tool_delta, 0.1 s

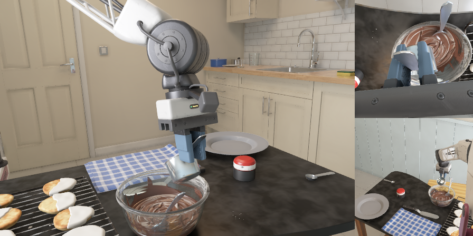R 20 187 479, 9 98 -16, -87 0 -49, 14. Camera 374, -1 24 97, 100 3 0

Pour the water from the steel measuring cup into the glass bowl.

R493500493500517500486
